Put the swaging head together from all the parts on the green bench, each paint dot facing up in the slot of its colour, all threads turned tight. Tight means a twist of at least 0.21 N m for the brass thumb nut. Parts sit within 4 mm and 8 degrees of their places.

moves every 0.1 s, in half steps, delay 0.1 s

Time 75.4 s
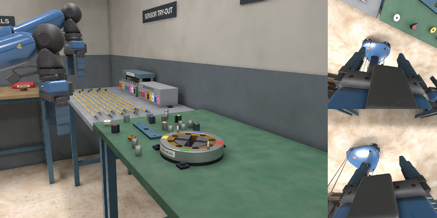C513 R428552426500600500562500422094e350508419 L413526521500600500562500422094e337490511

hold
R500496500
R500492500
R500490500
R500490500
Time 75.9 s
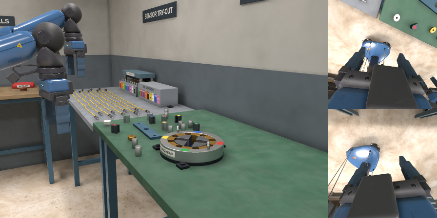C513 R428551426500600500562500422094e350508419 L413526521500600500562500422094e338490511

R500492500
hold
hold
hold
B501499500
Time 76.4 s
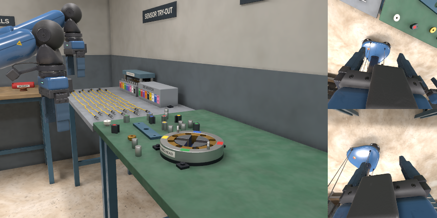C513 R428550426500600500562500422094e350508419 L413526521500600500562500422094e338490511

B504495499
B508490498
B512485498
B516480497
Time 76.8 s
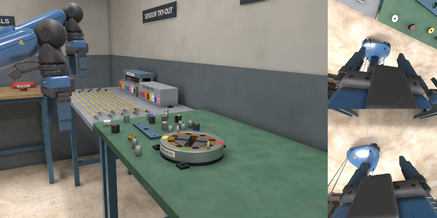C513 R431549425500600500562500422094e353508418 L416526520500600500562500422094e340490510

B520475496
B523471495
B526468495
B528465494
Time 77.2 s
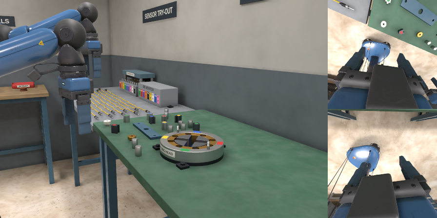C513 R445550420500600500561500421094e365508414 L432526515500600500561500421094e354490506

B530462493
B532459493
B535457493
L502500498 B536455493
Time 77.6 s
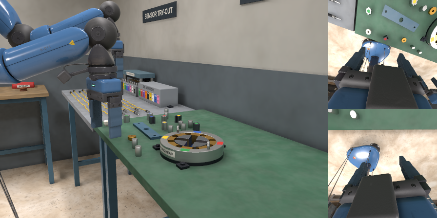C513 R466549412500600500559500420094e385508408 L455526508500600500559500420094e376490501

B537454492
B537453492
B537454492
B536454493
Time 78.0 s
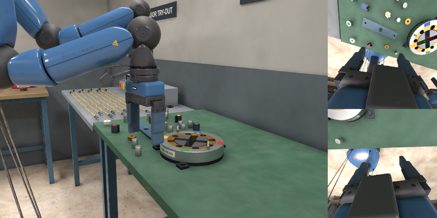C513 R491550402500600500557500418094e410508400 L482526498500600500558500418094e403490493

B535455493
B534457493
B533459493
B531461493
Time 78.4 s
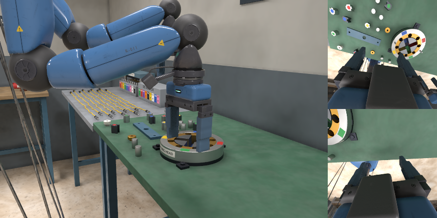C513 R514550392500600500556500417094e433508392 L508526488500600500556500417094e428490485

B529464494
B526468495
B523472495
B519476496
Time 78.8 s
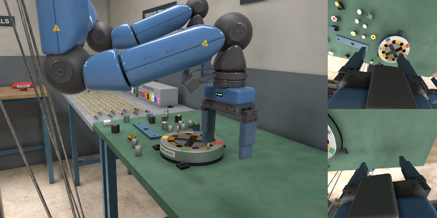C513 R533550384500600500554500416094e453508385 L528526480500600500554500416094e449490478

B515481497
B512485498
B508490498
B504495499
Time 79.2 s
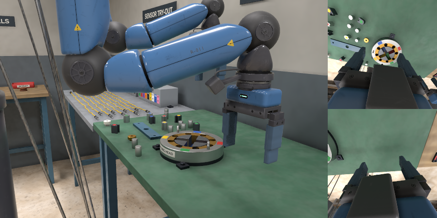C513 R542550379500600500553500415094e463508381 L538526475500600500553500415094e461490474

hold
hold
hold
R498510500e500510500 L498510500e500510500
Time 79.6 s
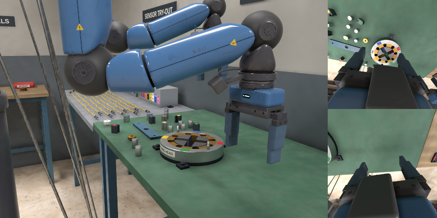C513 R542550379500600500553500415094e465508380 L538526475500600500553500415094e462490473

R502528498e500528500 L502528498e500528500
R502542498e500540500 L504542498e500540500
R502544500e500542500 L502544500e500542500
R500538502e500540500 L500538502e500540500
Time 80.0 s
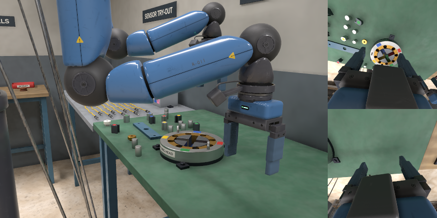C513 R543557379500600500553500415094e464513380 L539533475500600500553500415094e462496473

R498526502e502532500 L498526502e502532500
L498508500
hold
hold
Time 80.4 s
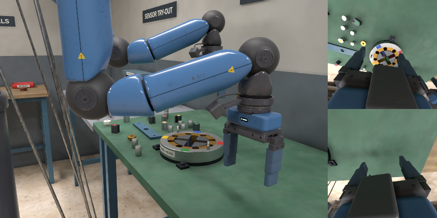C513 R542561379500600500553500415094e465520380 L539537475500600500553500415094e462502473

hold
hold
R500500500 E504501
E524507
E555515
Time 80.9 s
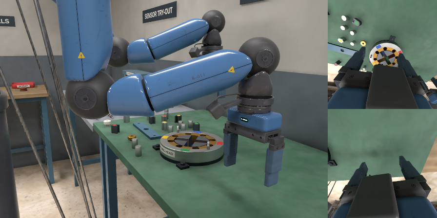C513 R543561379500600500553500415094e464520380 L539538475500600500553500415094e462502473

E587525
E609531
E613532
E598527
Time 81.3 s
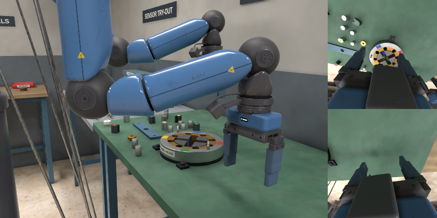C513 R542561379500600500553500415094e465520380 L539538475500600500553500415094e462502473

E567518
hold
hold
hold
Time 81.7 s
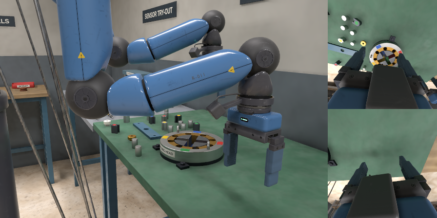C513 R543561379500600500553500415094e465520380 L539538475500600500553500415094e462502473

hold
hold
hold
R496500505500500500460 L496512505500498500460
R489500509500500500460 L492526512500496500460
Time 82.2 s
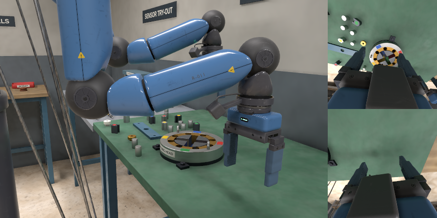C513 R542561379500600500553500415094e465520380 L539538475500600500553500416094e462502473

R474498527500500500460 L481540534500492500460
R452498549 L470552559500488500500
R433500571500500500460 L455558585500480500460
R417500587500500500460 L446558604500474500460
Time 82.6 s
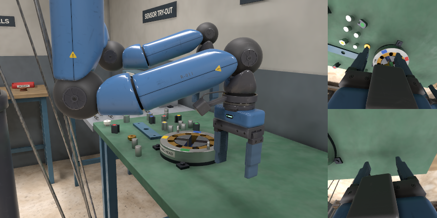C513 R535561387500600500553500415067e459519380 L534548485500600500560500420069e457505476

R410498594 L443554612500472500472
R409500596 L444550607501474498500
R409500596 L455550588501478498500
R409500596 L466548566500484500500
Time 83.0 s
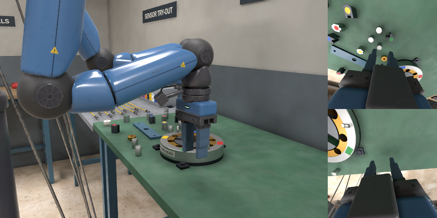C513 R515561408500600499553499415035e447517371 L521560509500600500575500434034e447510483

R409500596 L480536541502490501500
R409500598503498503500 L491520519
R410502597 L498508506
R414506592
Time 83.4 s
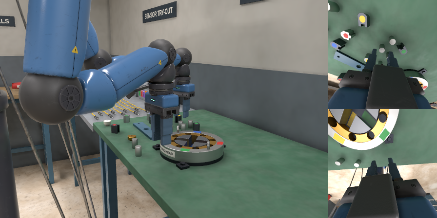C513 R495561429500600499554499416035e453517362 L518567516500600500579500439034e444511486

R426514579502500501500
R443524559
R466524536
R486516519
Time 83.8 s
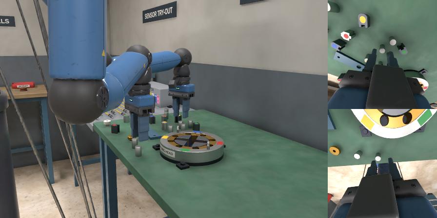C513 R481565444500600499554499416035e462519367 L518567516500600500579500438034e444511486

R495508506
hold
R499500502
hold
hold
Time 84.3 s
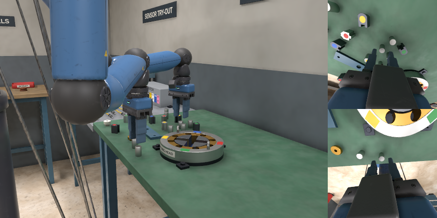C513 R480567445500600500554500416035e463519368 L518567516500600500579500438034e444511486

hold
hold
R502510501 L499510502
R502520504 L499522502
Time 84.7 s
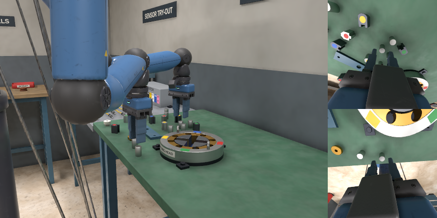C513 R480567445500600500554500416035e463519368 L518567516500600500579500438034e444511486

R502526504 L497528500
R500528503500500500465 L500528500498498499466
R500520500 L500518500
R500508500 L500506500501500498500
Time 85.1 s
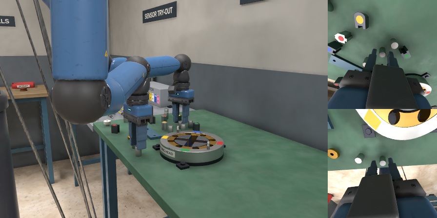C513 R480573446500600500554500416035e463519368 L517573516500600499579500439034e444511486

L498502499
hold
L500500500
hold
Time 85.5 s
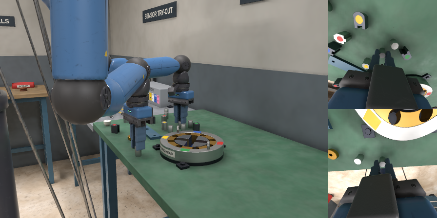C513 R480573446500600500554500416019e463519368 L517573516500600500579500439019e443511486

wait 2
R509480502
R523456504
R552436511
R580428514
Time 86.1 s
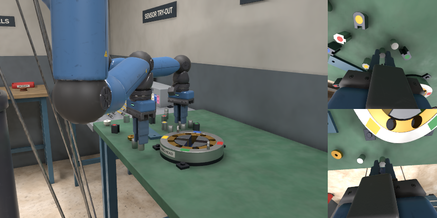C513 R484567447500600500554500416019e463519370 L517573516500600500579500439019e443511486

R593454518
R592488516
R565508511
R534514506
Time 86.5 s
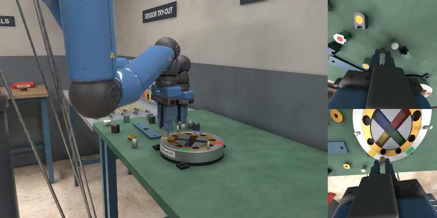C513 R503559450499600500554501416019e466520381 L517573516500600500579500439019e443511486

R511510502
R503504500
hold
hold
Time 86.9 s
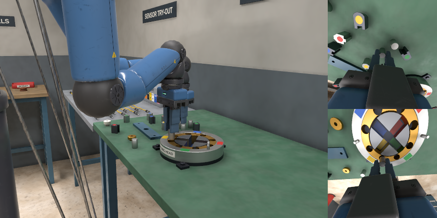C513 R506561451500600500554500416019e467520383 L517573516500600500579500439019e443511486

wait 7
R499502502
R497506503
R499512502
R500518500
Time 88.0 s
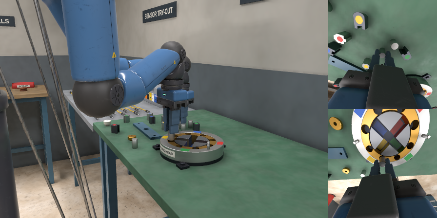C513 R505562451500600500554500416019e467520383 L517573516500600500579500439019e443511486

R500520500
R500522500
R500518500
R500512500
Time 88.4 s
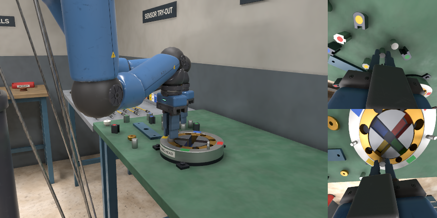C513 R505566451500600500554500416019e467520382 L517573516500600500579500439019e443511486

R500506500
R500502500
hold
hold
R500500500500500500510 L500480500
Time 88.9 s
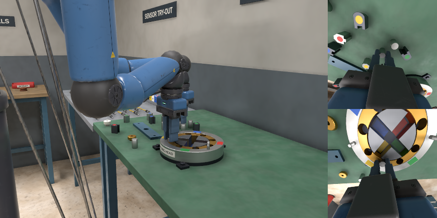C513 R505568451500600500554500416019e467520382 L517573516500600500579500439019e443511486

L500458500
L500440494500502500500
R501496498 L500436484499506502500
R495482493 L501458459499514502500
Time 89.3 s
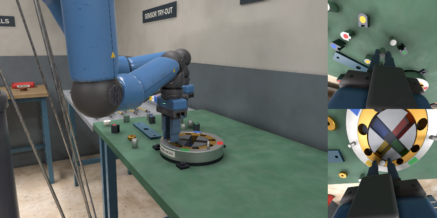C513 R505568451500600500554500416029e467520382 L517565516501600500579500438019e443511486

R489470485501498498500 L505484430500524500500
R475478465501494498500 L506498402500534500500
R459490446500490500505 L507498382500542500500
R453496438500490500500 L507498371500544500500
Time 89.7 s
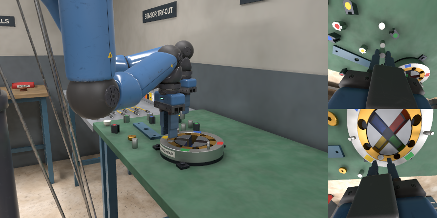C513 R503564447500600500556500417029e464520378 L518560502500600500567500426019e442513481

R456500441500492500500 L507500373500544500500
R472500459499494502500 L507500395500538500500
R486500480499496502500 L506502420497530500500
R494500495 L504506453497518500500
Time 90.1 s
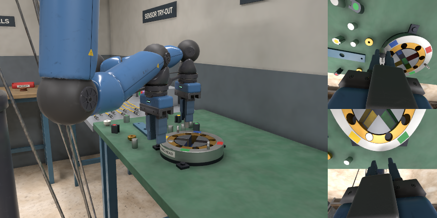C513 R494564435500600500561500421034e458518365 L520560475500600501540501408019e441514473

L503508479500508500500
L501506493
hold
hold
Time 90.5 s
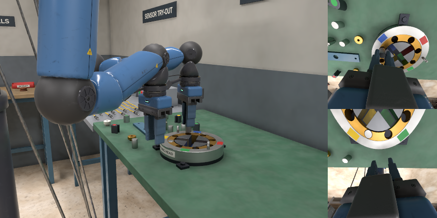C513 R493564435500600500562500421034e458518364 L520562469500600500532500405019e441513471

hold
hold
R500500500
hold
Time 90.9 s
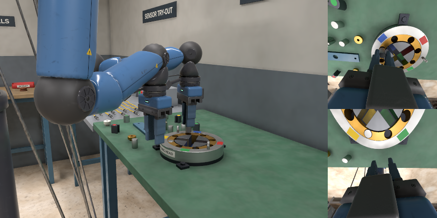C513 R493564435500600500561500421034e458518364 L520562468500600500532500405019e441513471

hold
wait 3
L500502500
L499506502
L499512502
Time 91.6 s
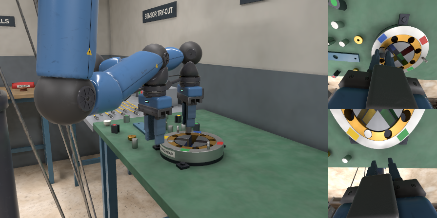C513 R493564435500600500561500421034e457518364 L521562468500600500532500405019e441513471

L498516499
L498520499
L500522500
L500518500
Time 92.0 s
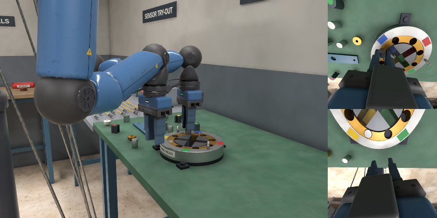C513 R493564435500600500561500421034e457518364 L520565468500600500532500405019e441514471

L500514500
hold
hold
hold
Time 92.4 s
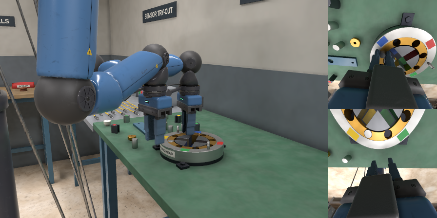C513 R493564435500600500561500421034e457518364 L520569469500600500532500405019e440514471

L500500500500500500510
hold
hold
hold
hold
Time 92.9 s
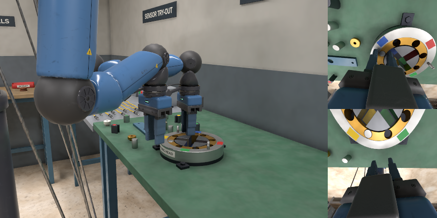C513 R493564435500600500561500421034e457518364 L520569469500600500532500405029e441514471

hold
L500492503500504500500
L499480510500508500500
R497500503 L503480530500520500500
R493500508 L508490560500542500500
